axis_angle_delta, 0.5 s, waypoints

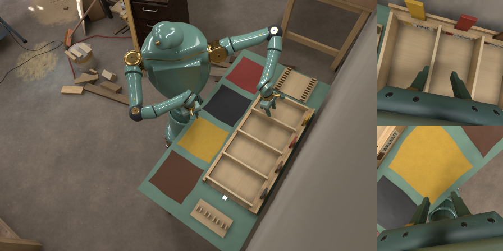R 335 51 961, 8 3 -100, 32 -95 0, 50. L 355 525 975, 24 29 -93, 77 -64 0, 50. Base. Camera 1125 101 2396, -46 -5 -89, 8 99 -9

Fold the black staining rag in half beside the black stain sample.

right position: 0.0 0.0 0.0
left position: 6.0 -3.5 0.0; rotation: 0.05 -0.52 -0.85 0.3
base: -1.7 0.3 4.3
